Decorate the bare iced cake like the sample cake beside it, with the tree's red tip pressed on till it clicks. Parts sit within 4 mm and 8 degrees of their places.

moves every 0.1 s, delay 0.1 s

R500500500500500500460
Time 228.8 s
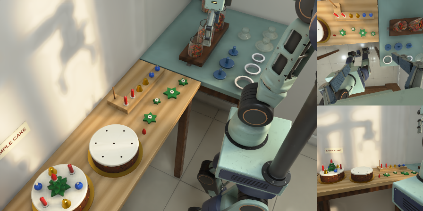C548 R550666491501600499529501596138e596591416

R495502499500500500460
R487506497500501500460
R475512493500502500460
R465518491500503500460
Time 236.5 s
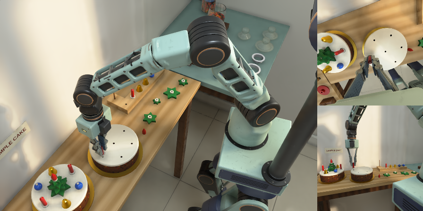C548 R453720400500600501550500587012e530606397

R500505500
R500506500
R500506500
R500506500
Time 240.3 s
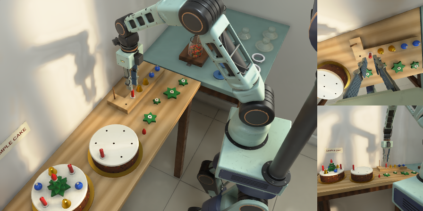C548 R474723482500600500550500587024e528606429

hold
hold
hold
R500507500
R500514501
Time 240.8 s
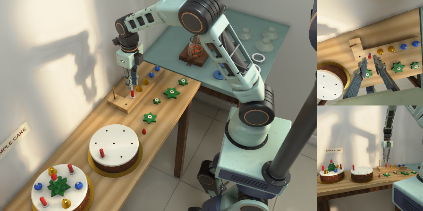C548 R475723482500600500550500587024e528607430

R500519501
R500520500
R500516500
R500511500
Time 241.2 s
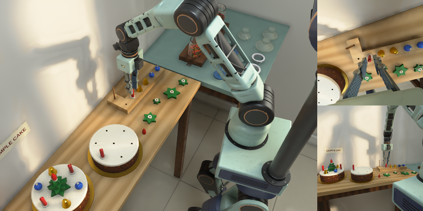C548 R474730482500600500550500587024e525609431

R500505500
hold
R500500500
R500500500500500500486
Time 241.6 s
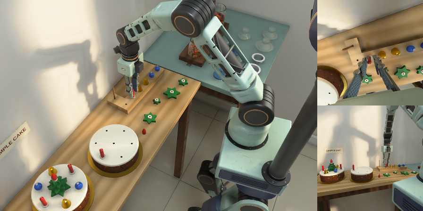C548 R474733482500600500550500587024e524610432

hold
hold
hold
hold
R500500500500500500497
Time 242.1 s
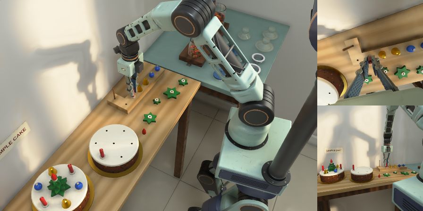C548 R474733482500600500550500587013e524610432

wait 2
R500491500
R500479500
R500465499
R500458494
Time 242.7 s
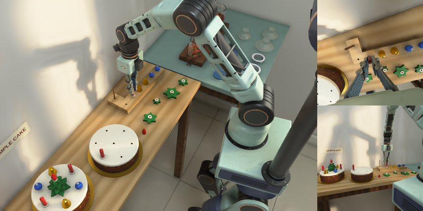C548 R474729482500600500550500587012e526609431

R497465477
R495478458500500500500
R494489448
R495494448
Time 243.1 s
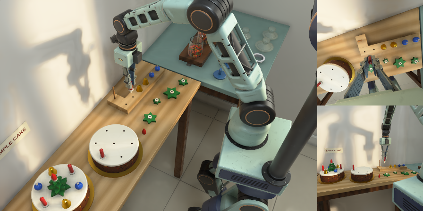C548 R473714472500600500550500587012e534602424

R494498449e509493479
R494500448e507495480
R494502448
R495504453
